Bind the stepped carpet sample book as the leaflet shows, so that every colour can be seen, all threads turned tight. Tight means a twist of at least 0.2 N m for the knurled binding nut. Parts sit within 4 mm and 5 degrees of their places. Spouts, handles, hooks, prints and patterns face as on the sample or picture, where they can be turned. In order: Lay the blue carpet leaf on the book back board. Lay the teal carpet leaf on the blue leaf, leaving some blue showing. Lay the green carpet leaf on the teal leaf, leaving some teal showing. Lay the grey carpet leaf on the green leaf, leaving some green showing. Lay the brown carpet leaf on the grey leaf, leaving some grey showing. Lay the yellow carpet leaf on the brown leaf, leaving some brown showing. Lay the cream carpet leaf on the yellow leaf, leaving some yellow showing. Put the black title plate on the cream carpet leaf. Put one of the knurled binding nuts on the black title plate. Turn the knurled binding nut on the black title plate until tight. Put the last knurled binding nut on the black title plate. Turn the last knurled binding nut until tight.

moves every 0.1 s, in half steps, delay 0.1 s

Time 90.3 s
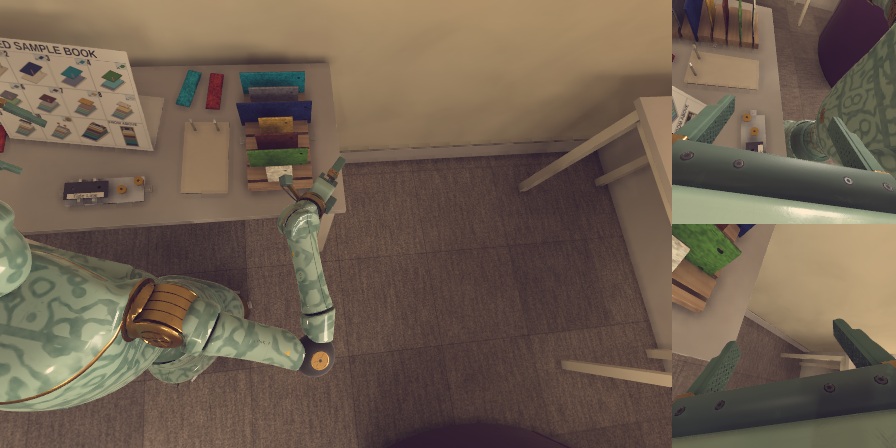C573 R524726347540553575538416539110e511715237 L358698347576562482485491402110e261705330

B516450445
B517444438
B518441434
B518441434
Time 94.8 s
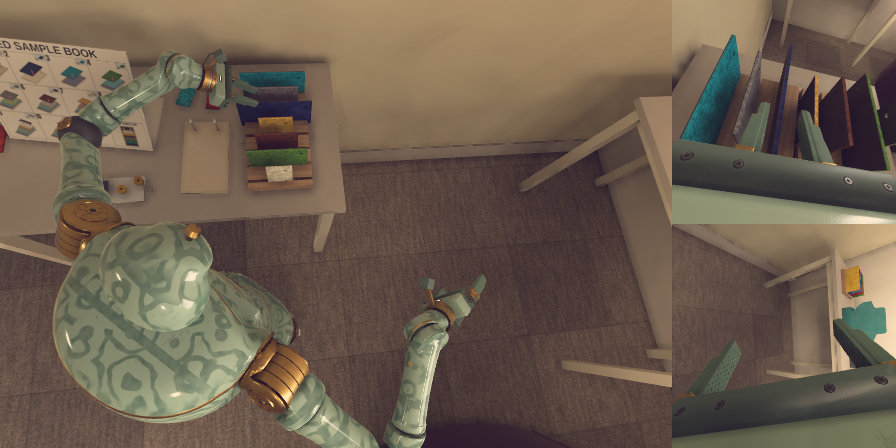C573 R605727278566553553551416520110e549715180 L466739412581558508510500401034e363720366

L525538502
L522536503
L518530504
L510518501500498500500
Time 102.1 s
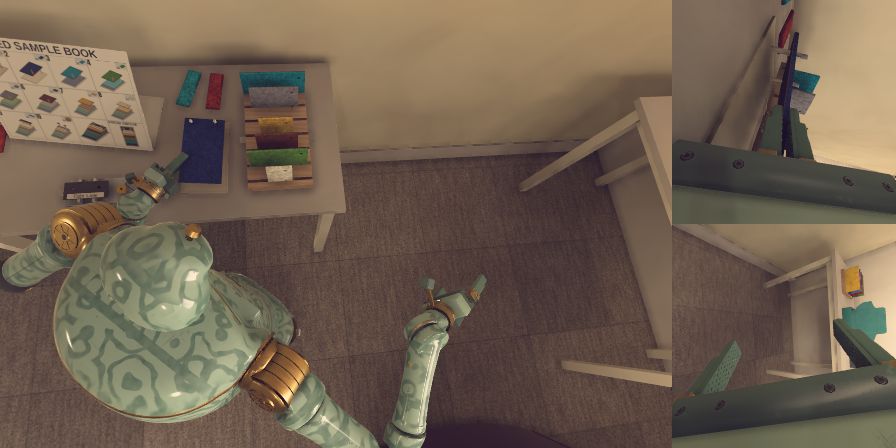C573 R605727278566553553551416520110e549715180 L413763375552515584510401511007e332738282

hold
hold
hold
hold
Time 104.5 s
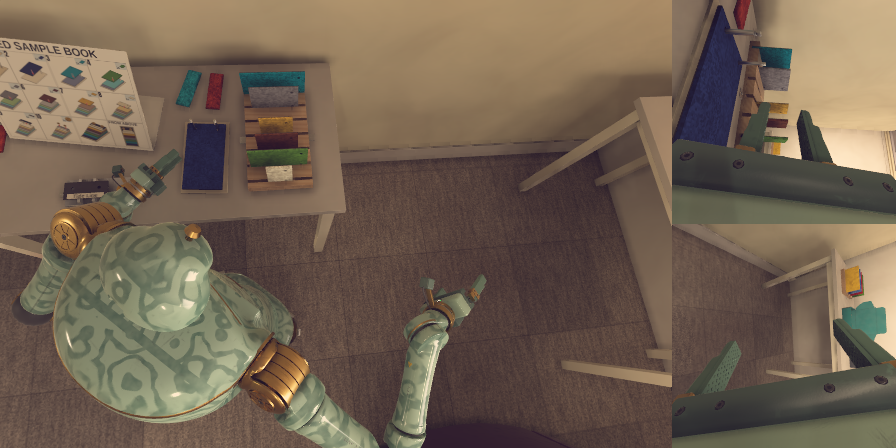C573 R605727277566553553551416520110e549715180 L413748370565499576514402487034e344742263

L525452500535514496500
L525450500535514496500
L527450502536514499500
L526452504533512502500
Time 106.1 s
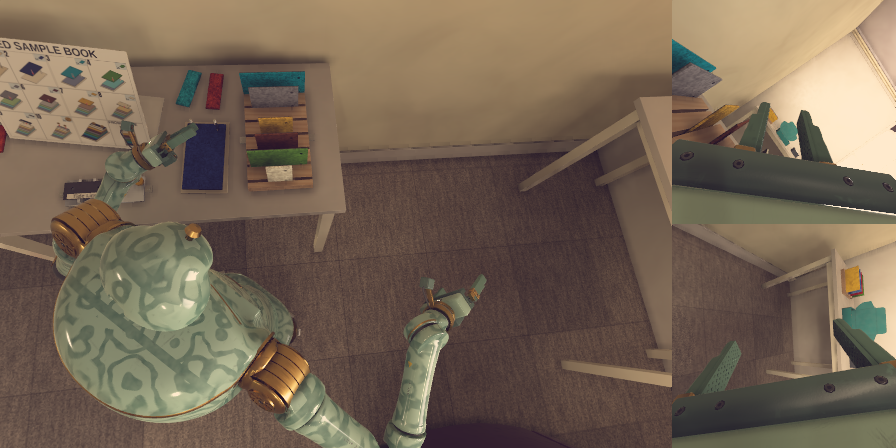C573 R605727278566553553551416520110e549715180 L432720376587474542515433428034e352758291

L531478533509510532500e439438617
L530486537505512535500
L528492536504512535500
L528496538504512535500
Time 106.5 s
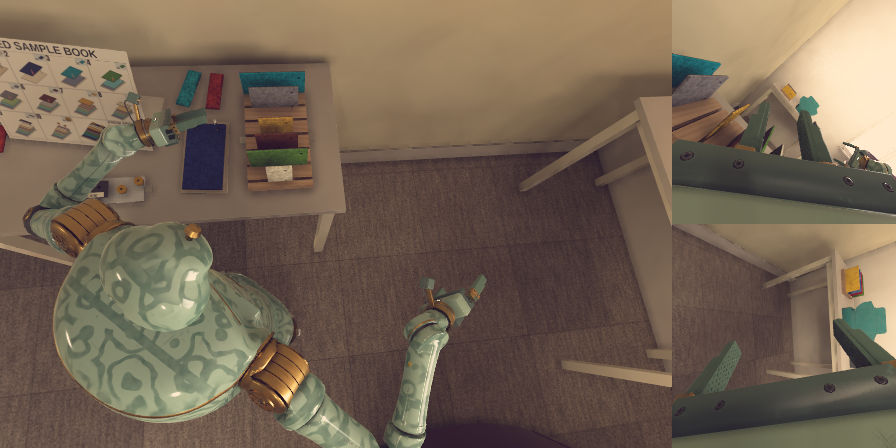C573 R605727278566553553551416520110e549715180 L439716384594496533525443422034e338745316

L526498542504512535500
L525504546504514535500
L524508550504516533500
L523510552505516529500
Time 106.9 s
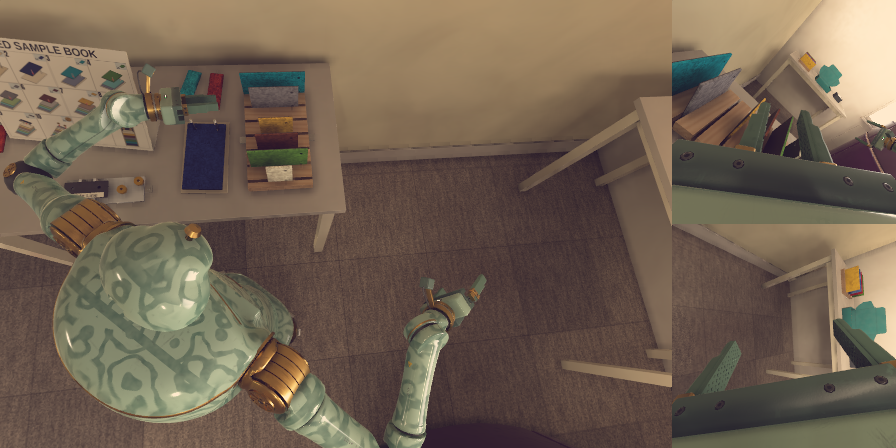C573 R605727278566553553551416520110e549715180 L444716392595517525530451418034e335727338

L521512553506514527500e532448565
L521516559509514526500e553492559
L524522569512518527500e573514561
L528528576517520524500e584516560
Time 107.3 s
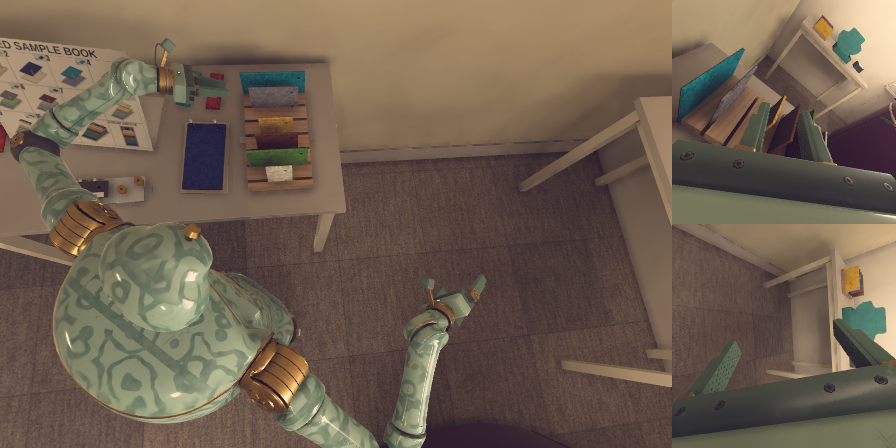C573 R605727278566553553551416520110e549715180 L449720406591538514529463412034e342716353

L531530581522520522500
L531532581525520521500
L531534581528518517500
L531540579529516515500
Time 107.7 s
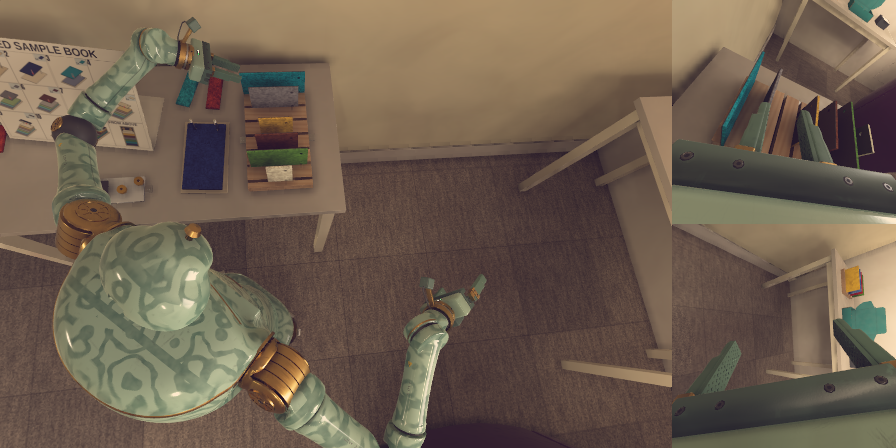C573 R605727278566553553551416520110e549715180 L455727424586551508519482404034e361718366

L534546576527514513500
L535546555520510509500
L531542527511504504500
L522530509
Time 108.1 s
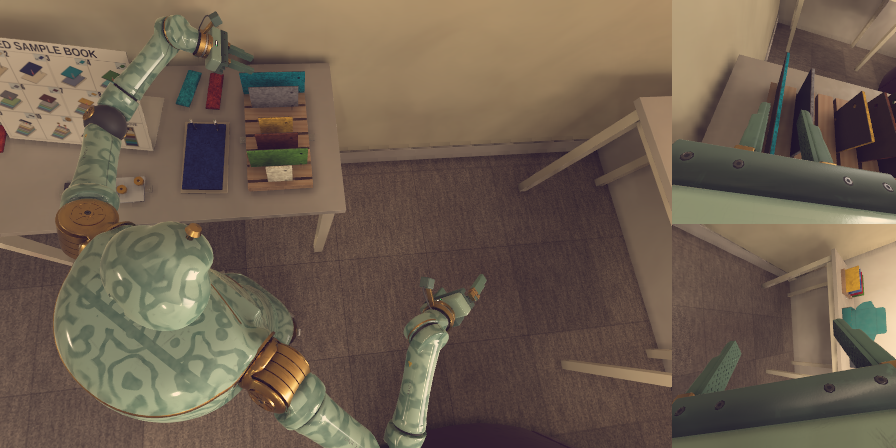C573 R605727278566553553551416520110e549715180 L462737438582557508511499401034e378716372

hold
hold
hold
L501500498
L503502499
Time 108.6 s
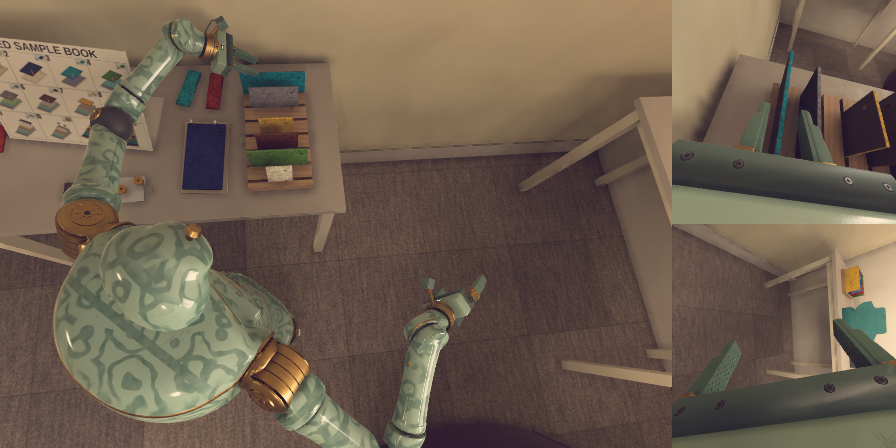C573 R605727278566553553551416520110e549715180 L463740439582557509511500401034e381718373

L508512501
L516522501
L521530500
L521532500
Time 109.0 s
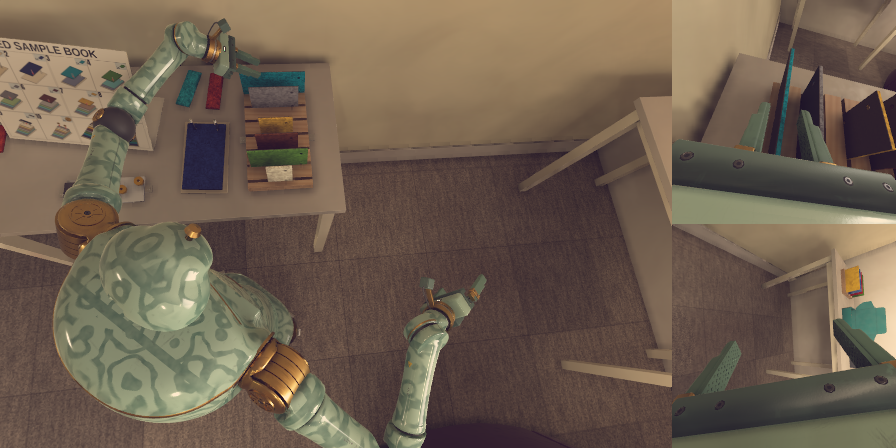C573 R605727278566553553551416520110e549715180 L465742439582557509511500401034e383719372

L521530500
L516524501
L509512499
hold
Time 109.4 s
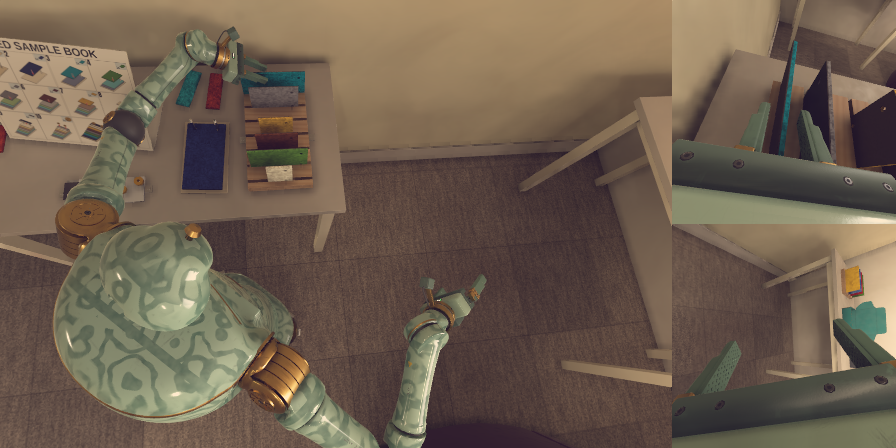C573 R605727278566553553551416520110e549715180 L470749439582557509511500401034e388721372

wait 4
L500498500
hold
hold
L498498499500500500466
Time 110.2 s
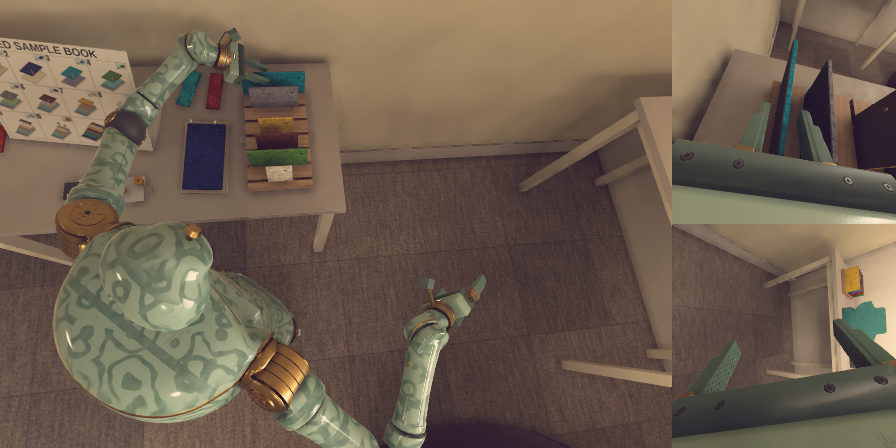C573 R605727278566553553551416520110e549715180 L470749439582557509511500401034e388721372

hold
hold
hold
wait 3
L494486498
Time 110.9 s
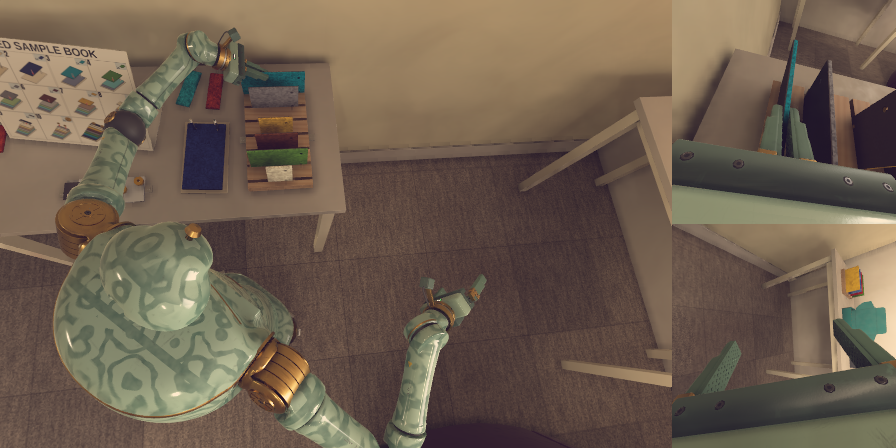C573 R605727278566553553551416520110e549715180 L470749439582557509511500401007e388721372

L486466498
L474440496498498499500
L463420492497496497500
L456410488493492489500
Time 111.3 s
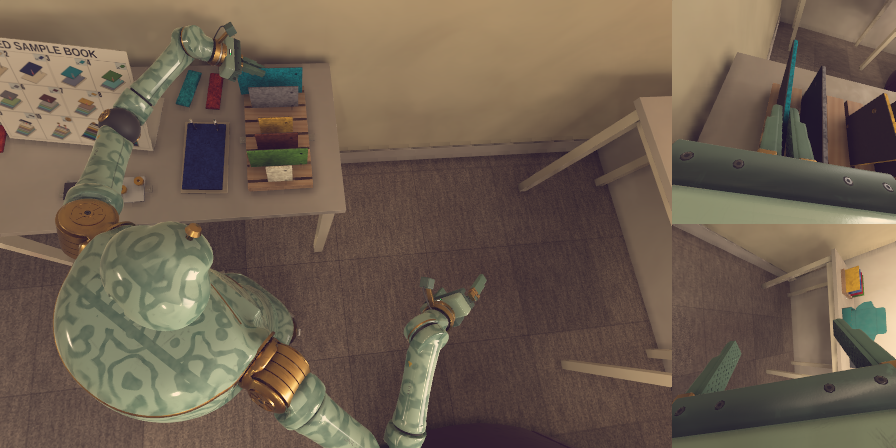C573 R605727278566553553551416520110e549715180 L467742439582557509512499401007e384719373

L455410483487486483500
L456422480482482477500e442506484
L459438476480482477500
L464454474478480476500
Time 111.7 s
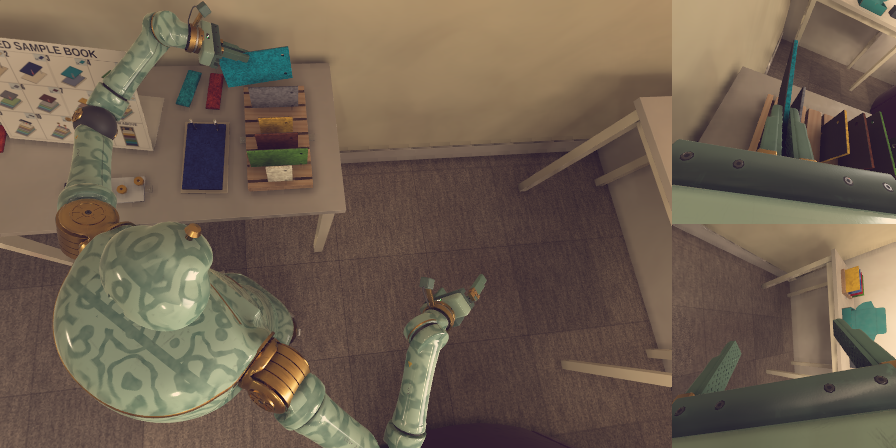C573 R605727278566553553551416520110e549715180 L458724436586549513521489403007e371716371

L465464472478480476500
L465472470481480475500
L468478469481480475500
L469486467480480477500
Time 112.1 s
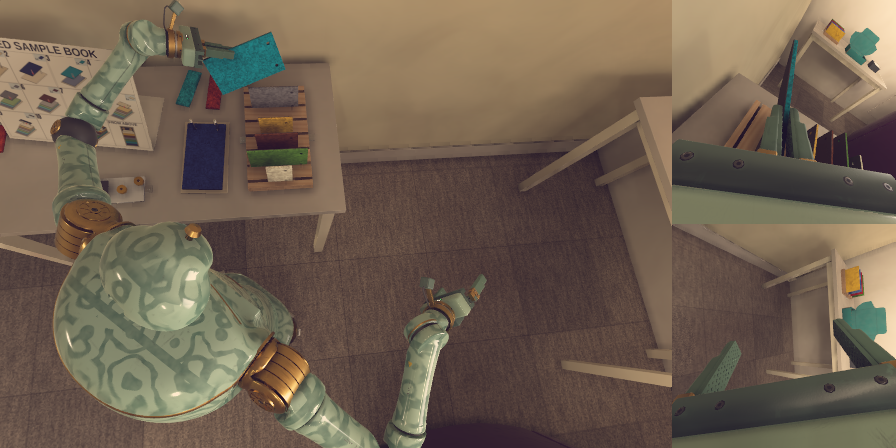C573 R605727278566553554551416520110e549715180 L450716430591535521532470410007e358720364

L467492466480480477500
L467498464478480476500
L467502464478480476500
L470508463480480477500e459526445
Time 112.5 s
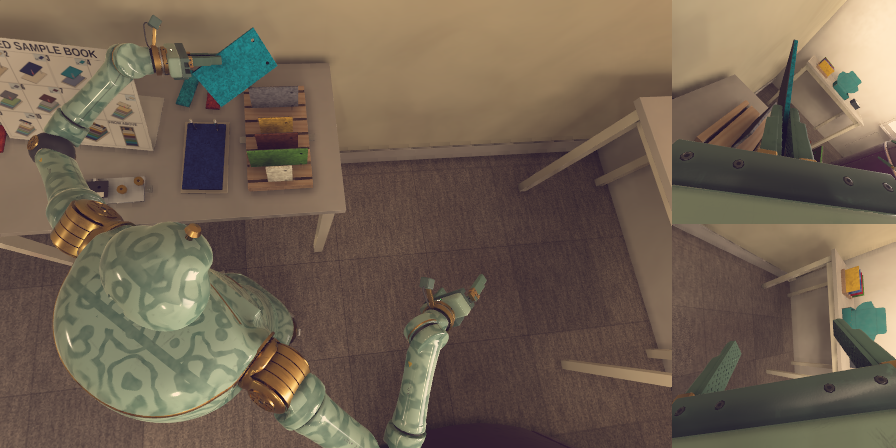C573 R605727278566553554551416520110e549715180 L443714422592523531539450422007e346722354

L470514461480480477500e466534441
L469518461480480477500e472538436
L467522460480478477500e478542432
L469526461478478476500
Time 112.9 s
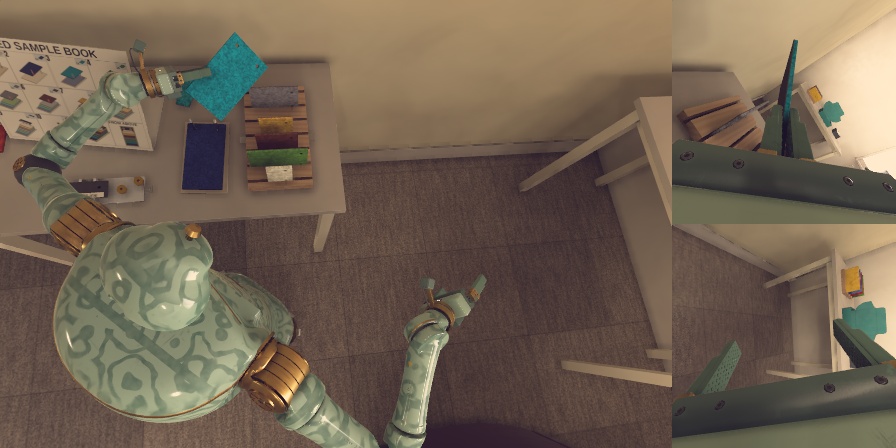C573 R605727278566553554551416520110e549715180 L437716414590512543539433437007e338728341

L469530459478480476500
L469534459480480477500
L470536457480478477500
L470540457480478477500
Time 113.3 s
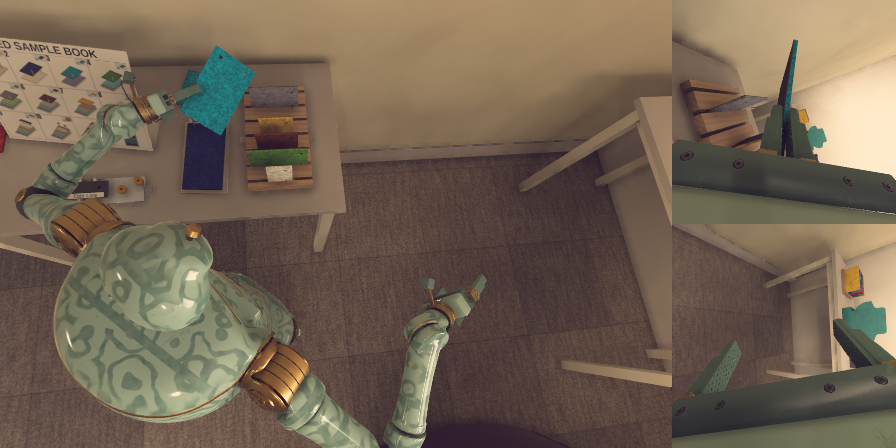C573 R605727278566553553551416520110e549715180 L430722405583504556535418454007e336740324

L472542455480480477500
L472546455480480477500
L470550455480480477500
L470552455480480477500
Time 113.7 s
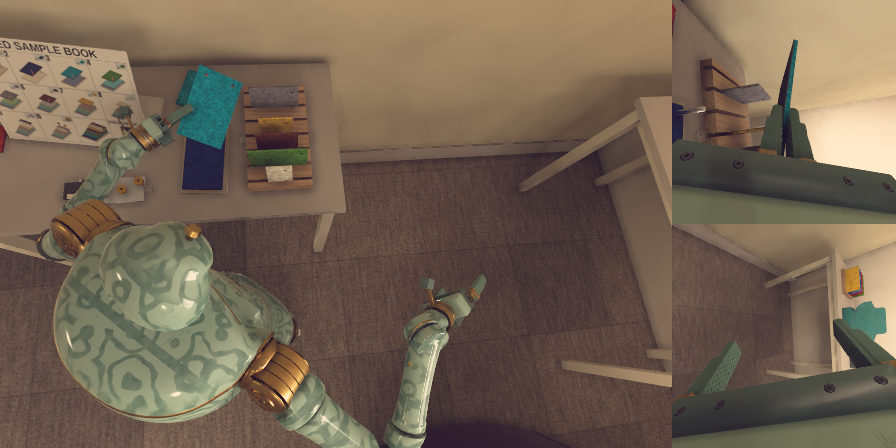C573 R605727278566553553551416520110e549715180 L423731395573500568525407473007e344754300

L472556455480480477500
L474562456480480477500
L474566456480480477500e517480413
L477562465483484480500e496472440
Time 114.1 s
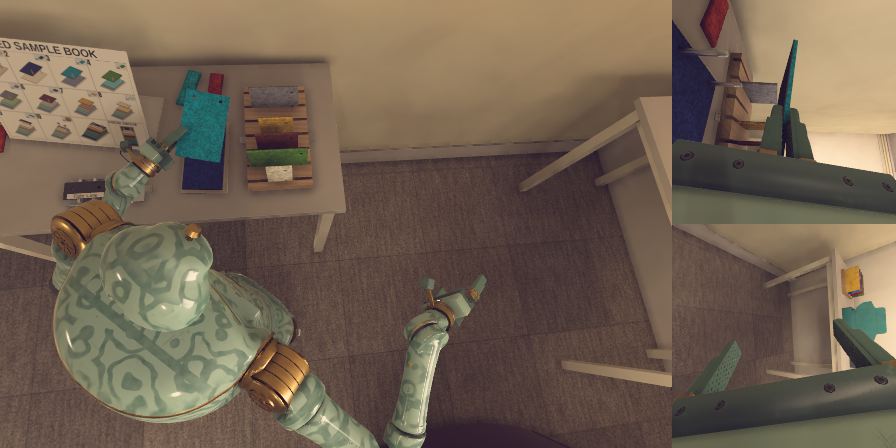C573 R605727278566553553551416520110e549715180 L417744385561499579511401490007e353756277

L485552476488488486500e482472471
L492536487494492492500e479480493
L497520495497498497500
hold
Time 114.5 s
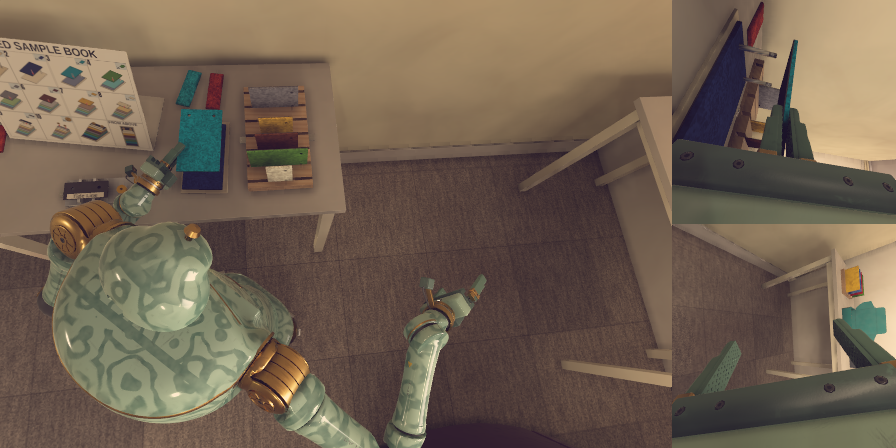C573 R605727278566553553551416520110e549715180 L414755379553500585500400500007e351751268

hold
hold
L497504501502498501500
L496508501504498501500
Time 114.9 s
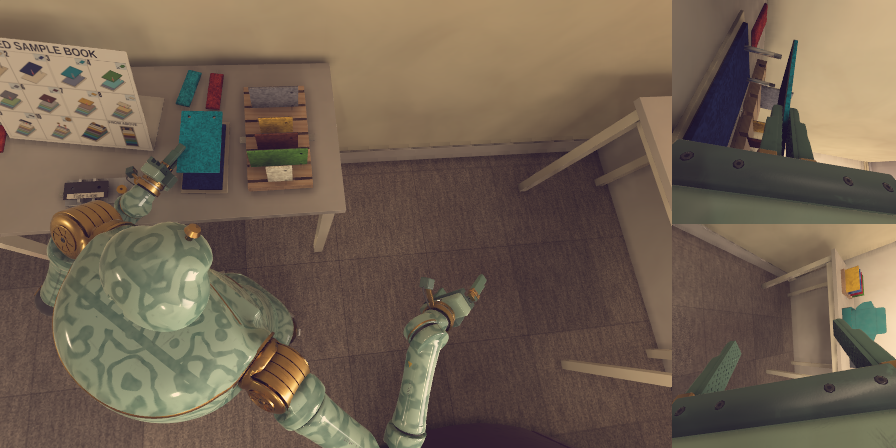C573 R605727278566553553551416520110e549715180 L414756379553500585500400500007e351750269

L496510501
L498510499
L500508500
L502508501
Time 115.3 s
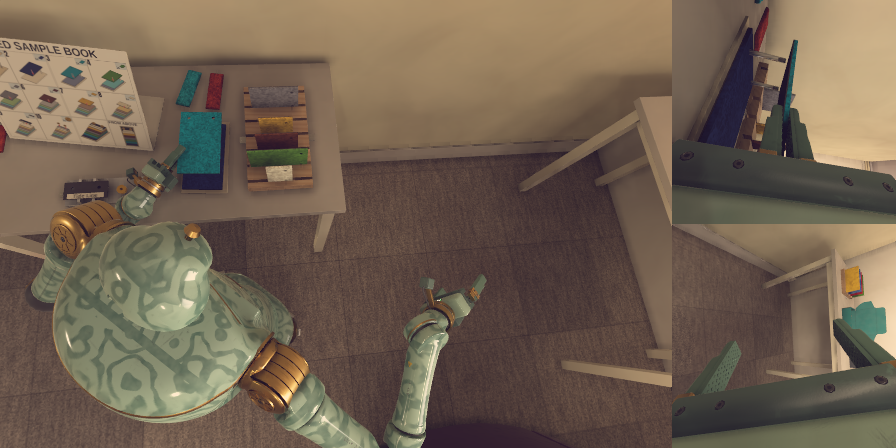C573 R605727278566553553551416520110e549715180 L413758379552500585501400499007e346748272

L500508500
L500508500500500500500
L500508500497500503500
L500506500494500504500
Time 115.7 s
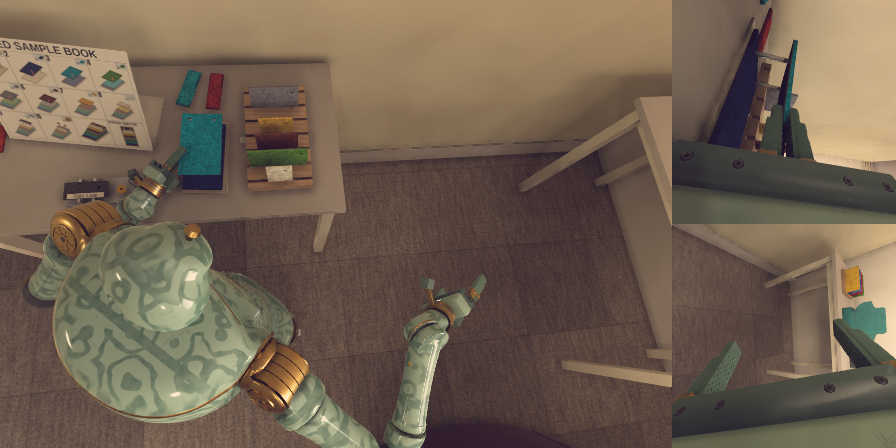C573 R605727278566553553551416520110e549715180 L413761379552500585501400499007e344748273

L500502500492500504500
L500504500492500506500
L502504501494500506500
L502504501494500506500
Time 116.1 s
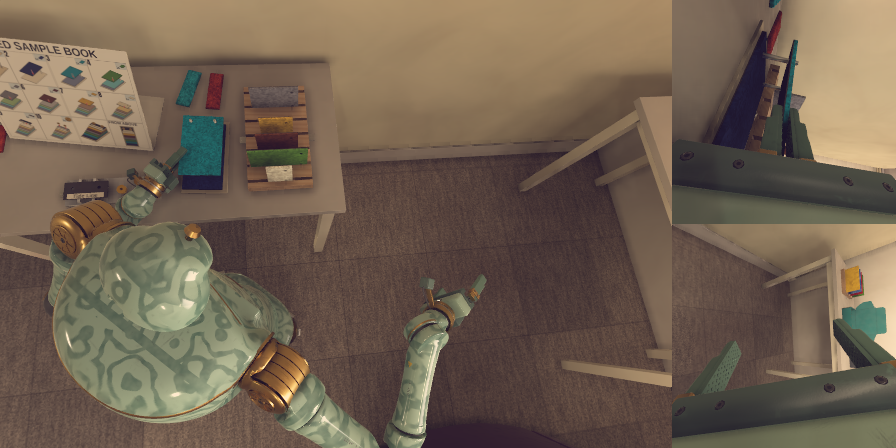C573 R605727278566553553551416520110e549715180 L413762379552508585506400505007e355752267

L500506500492500504500
L500506500492500504500
hold
hold
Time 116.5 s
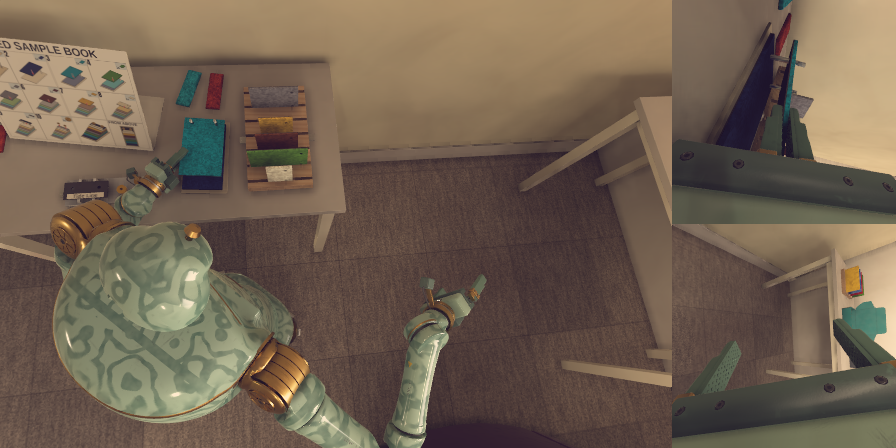C573 R605727278566553553551416520110e549715180 L413763379552514584510401510007e363755264

L500500500500500500500
hold
hold
L500498500500500500527
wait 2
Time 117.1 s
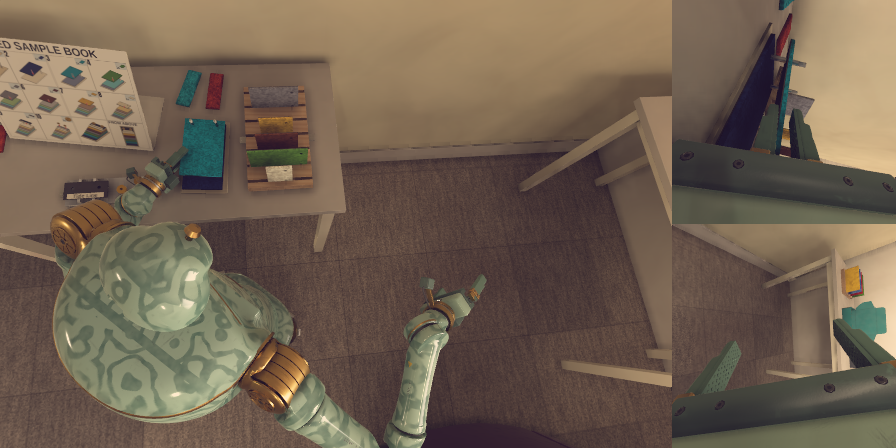C573 R605727278566553553551416520110e549715180 L413763379552515584510401511030e364756264

hold
hold
L498504499495500503500
L498510499490500505500
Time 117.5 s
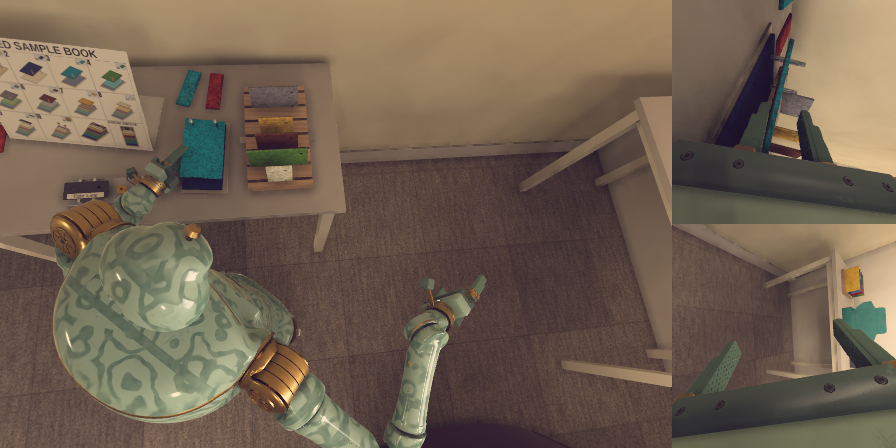C573 R605727278566553553551416520110e549715180 L413763379552515584510401511034e364756264

L497510501489500507500
L496510501489500507500
L485508495489500507500
L470502490492500504500
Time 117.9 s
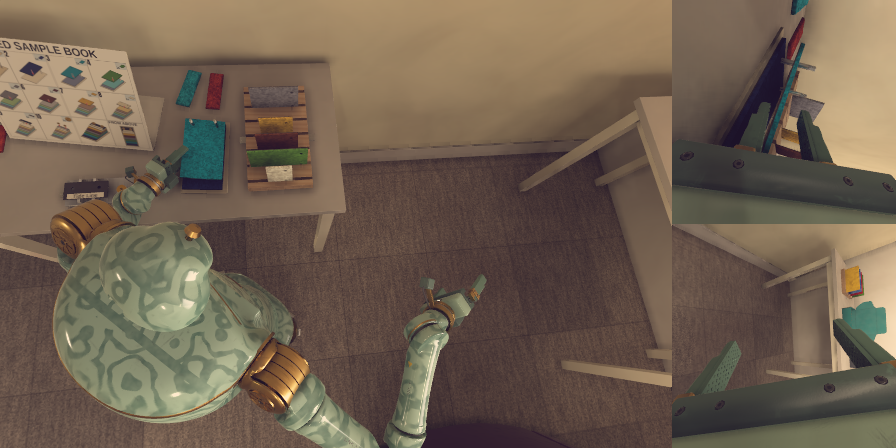C573 R605727278566553553551416520110e549715180 L412766379551524583515403519034e368758264

L463488486
L463472484499502502500
L482464492507510504500
L501462504513520506500
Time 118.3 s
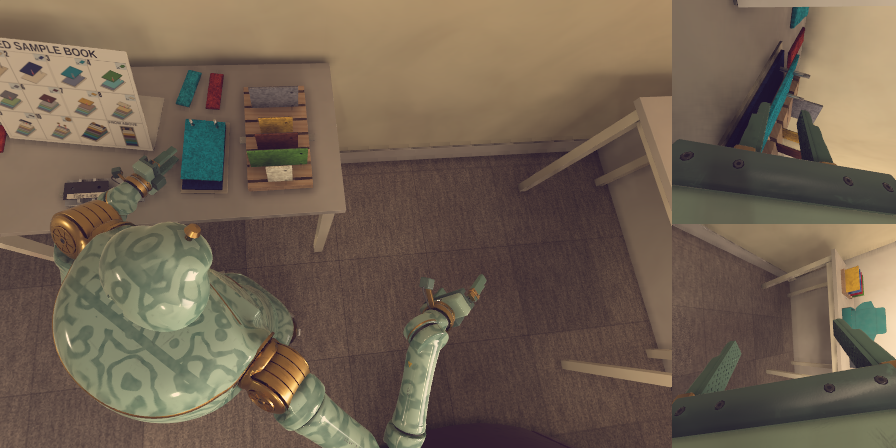C573 R605727278566553553551416520110e549715180 L405762376551527581518404521034e362754261

L509462511517528507500
L513460511520532509500
L514460509520530509500
L514460509520530509500
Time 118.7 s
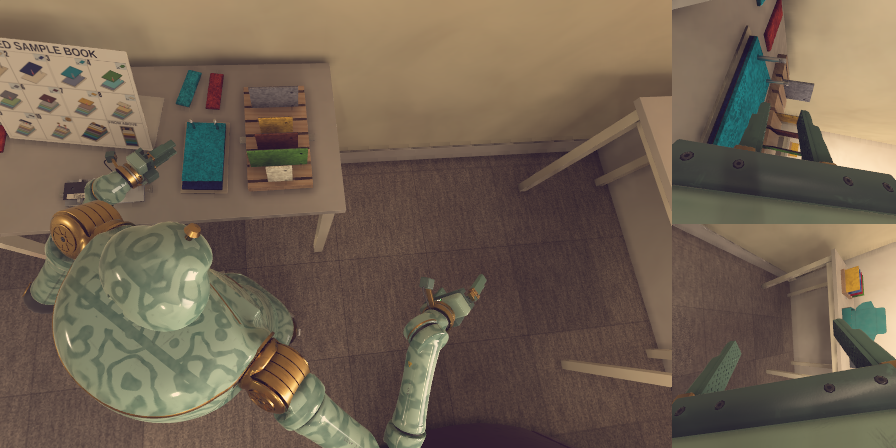C573 R605727278566553553551416520110e549715180 L407755378564522573525403506034e346747270

L514460509523530507500
L514460509523530507500
L515460507521530507500
L517460507521530507500
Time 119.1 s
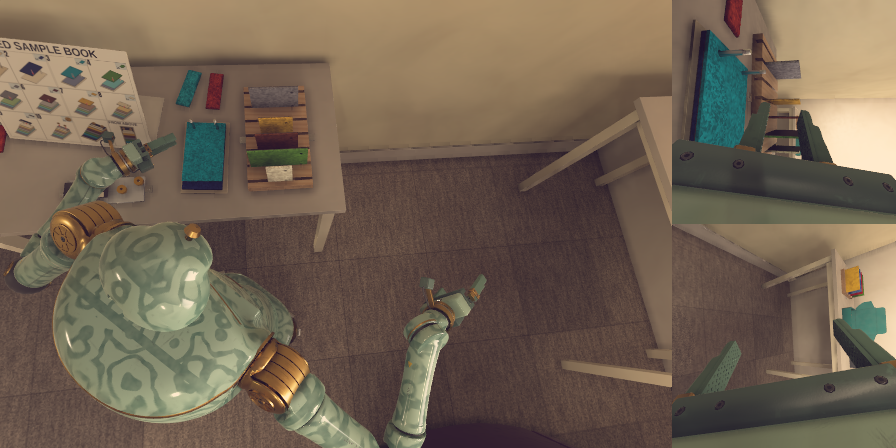C573 R605727278566553553551416520110e549715180 L410745380580515558531407482034e336743282

L517460507523530505500
L517462505523530505500
L518462504523530505500
L520462504525528506500
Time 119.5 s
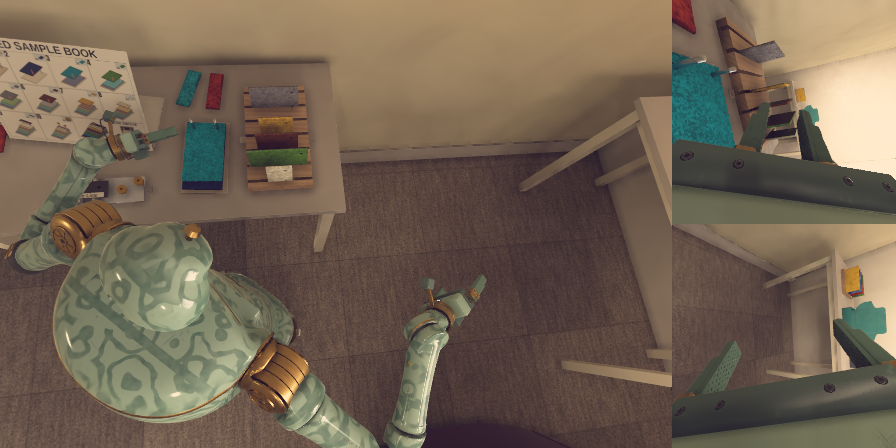C573 R605727278566553553551416520110e549715180 L414737382591511540528413460034e334743293

L522462503526528504500
L525462502526528504500
L527462500526526504500
L532464500526524504500
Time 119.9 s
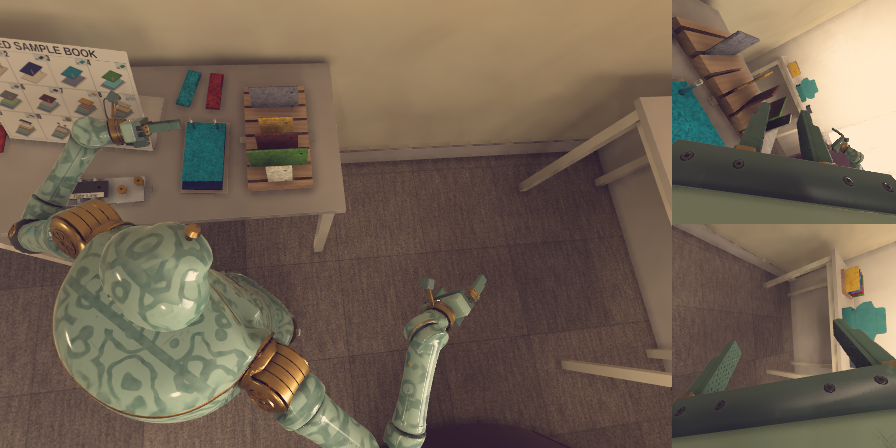C573 R605727278566553553551416520110e549715180 L419729383597508522520424438034e333742306

L539468498530522505500
L547472496532520506500
L556476490532518506500
L562484488532514510500
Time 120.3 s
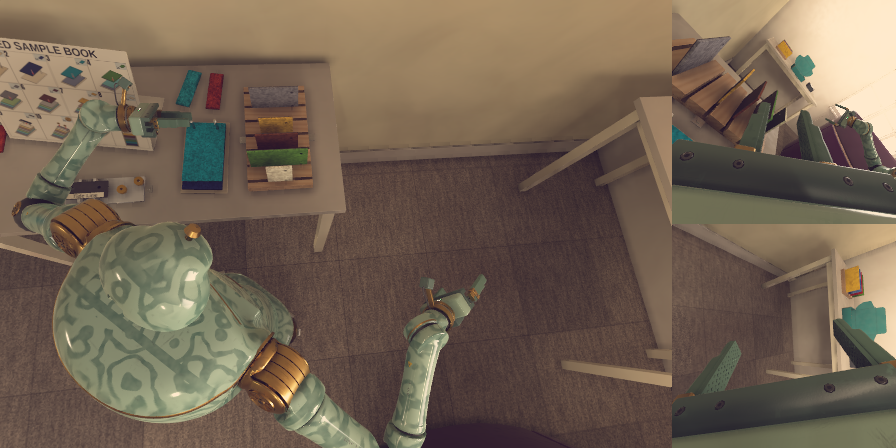C573 R605727278566553553551416520110e549715180 L429722382599509507511441420034e334740320

L568496486533508515500
L573506483532506519500
L571514483529504522500
L566520483526502523500
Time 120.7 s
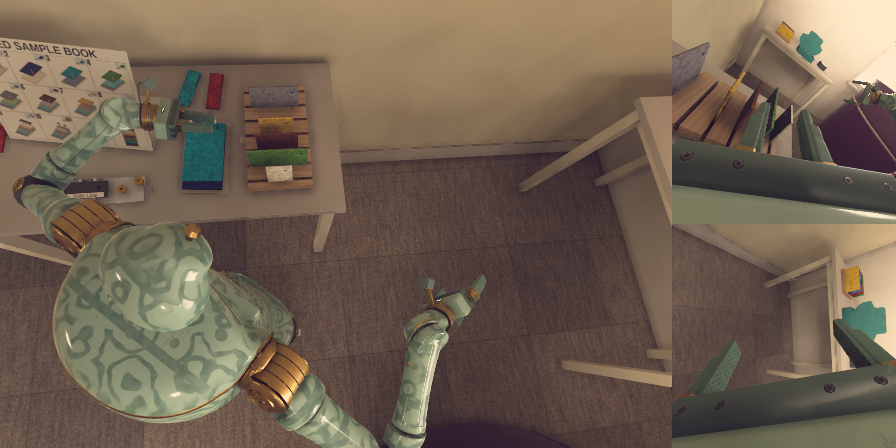C573 R605727278566553553551416520110e549715180 L444722379598520503511463408034e336734332

L562524484526504525500e510442566
L558526483524504529500e522444568
L554528484522504530500e536464564
L550530487519504531500e553494557
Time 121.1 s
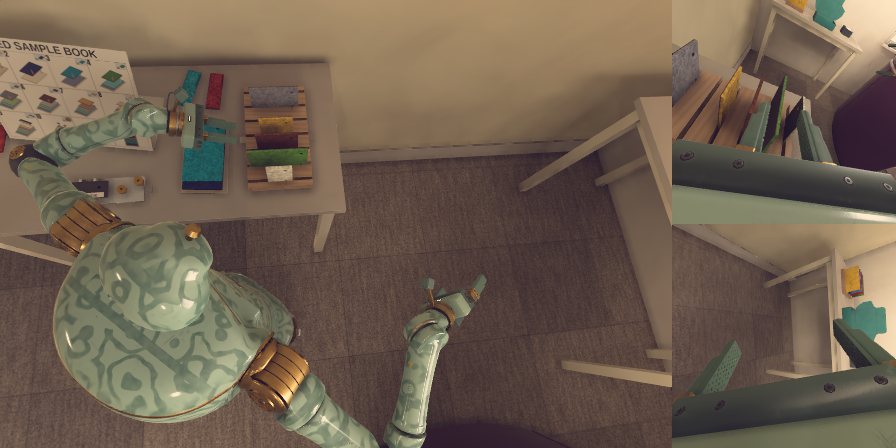C573 R605727278566553553551416520110e549715180 L457727376592538506513484402034e339722347

L552536489517506531500e570522552
L554538490517506526500
L546540494511504518500
L535536496
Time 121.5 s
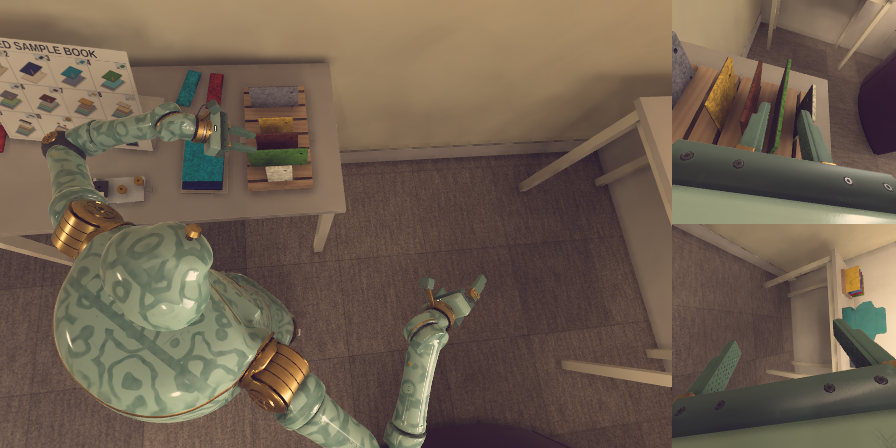C573 R605727278566553553551416520110e549715181 L468736374583556508511499401034e352725358

L518522497501500503500
hold
hold
L506510500
